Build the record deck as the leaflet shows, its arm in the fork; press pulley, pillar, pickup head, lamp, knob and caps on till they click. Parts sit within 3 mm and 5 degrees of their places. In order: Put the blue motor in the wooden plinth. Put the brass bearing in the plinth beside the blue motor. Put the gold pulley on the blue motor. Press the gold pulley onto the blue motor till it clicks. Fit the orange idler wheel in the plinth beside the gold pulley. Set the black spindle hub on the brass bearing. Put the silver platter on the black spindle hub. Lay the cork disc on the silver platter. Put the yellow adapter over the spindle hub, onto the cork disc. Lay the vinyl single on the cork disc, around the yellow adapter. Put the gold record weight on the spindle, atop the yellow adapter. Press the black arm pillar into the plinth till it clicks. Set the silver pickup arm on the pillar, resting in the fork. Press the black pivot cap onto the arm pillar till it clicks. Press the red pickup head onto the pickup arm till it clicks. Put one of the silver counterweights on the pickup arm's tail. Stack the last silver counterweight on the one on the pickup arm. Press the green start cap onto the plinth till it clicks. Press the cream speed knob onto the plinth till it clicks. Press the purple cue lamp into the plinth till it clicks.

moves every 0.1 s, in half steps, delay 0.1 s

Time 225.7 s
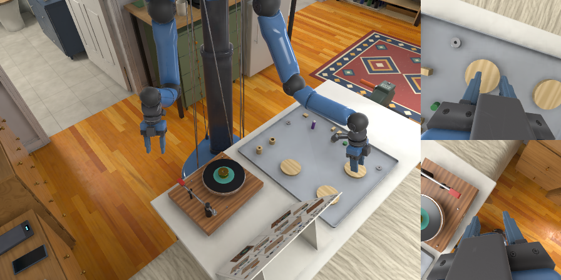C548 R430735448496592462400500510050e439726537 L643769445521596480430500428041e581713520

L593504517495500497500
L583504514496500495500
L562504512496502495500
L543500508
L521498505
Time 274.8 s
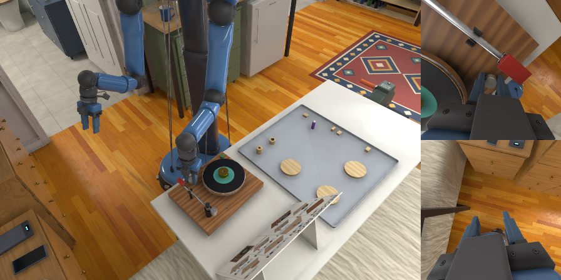C548 R353735484483592465410500543050e391726563 L463770435498600494406500534026e491722513

L500530503
L500502500
hold
hold
hold
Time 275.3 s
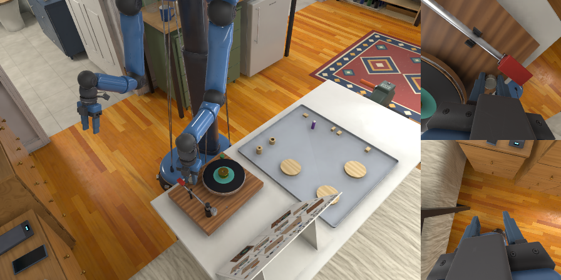C548 R353736483483592465410500543050e391727563 L463770435498600496406500534025e491722513

hold
hold
L499502502500500500510
hold
hold
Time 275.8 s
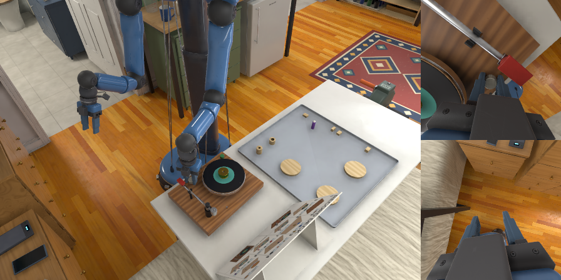C548 R353735483483592465410500543050e391726563 L463770435498600495406500534025e491722513

hold
L502502501
hold
L502494501
L502476501
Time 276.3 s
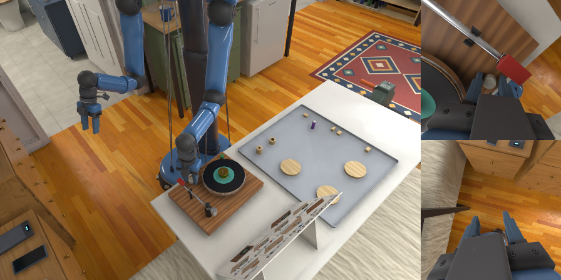C548 R353735483483592465410500543050e391726563 L463770436498600495406500534035e491722513

L504452501500498500500
L513430506500496500500
L533430519497488500500
L565452533492478501500
L588474545488472504500
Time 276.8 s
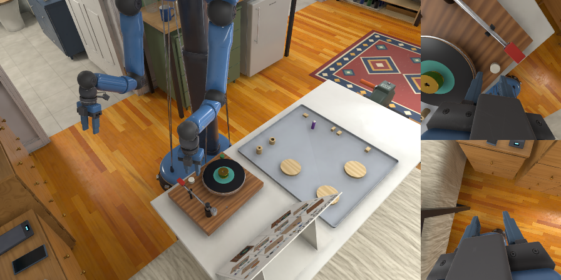C548 R353735483483592465410500543050e391726563 L468756438498600493404500528035e492722513

L596490551488470504500
L598498552490470503500
L598502552494470501500
L596504551496468499500
L596504551496468499500
